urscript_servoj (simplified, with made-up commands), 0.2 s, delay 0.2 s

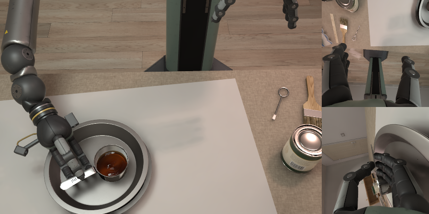R joints 25 51 -32 76 -24 15 -130, 714 -334 80, 78 54 -31, -29 -13 -95, 0, tips 0 -9 144, 23 5 145, 0 7 146, -23 8 146. L joints 139 13 -121 104 -61 42 -91, 483 45 328, 0 0 -100, 0 -100 0, 126, tips 0 76 145, 23 -74 147, 0 -74 147, -23 -74 147. Torso joints 695. Camera 1016 -149 781, -56 0 -83, 2 100 -1
right: servoj([0.4326, 0.8974, -0.5566, 1.3296, -0.4147, 0.2668, -2.2667])
right: rq_move(255)
right: set_thumb([0.000, -0.009, 0.144])
right: set_index([0.023, 0.005, 0.145])
right: set_middle([0.000, 0.007, 0.146])
right: set_ring([-0.023, 0.008, 0.146])
left: servoj([2.4285, 0.2274, -2.1058, 1.8162, -1.0655, 0.7320, -1.5916])
left: rq_move(0)
left: set_thumb([0.000, 0.076, 0.145])
left: set_index([0.023, -0.074, 0.147])
left: set_middle([0.000, -0.074, 0.147])
left: set_ring([-0.023, -0.074, 0.147])
set_torso([0.695])

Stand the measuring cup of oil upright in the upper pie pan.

right: servoj([0.4229, 0.9060, -0.5683, 1.3443, -0.3926, 0.2452, -2.3031])
right: set_thumb([0.000, 0.002, 0.138])
right: set_index([0.023, -0.003, 0.141])
right: set_middle([0.000, 0.000, 0.144])
right: set_ring([-0.023, -0.004, 0.141])
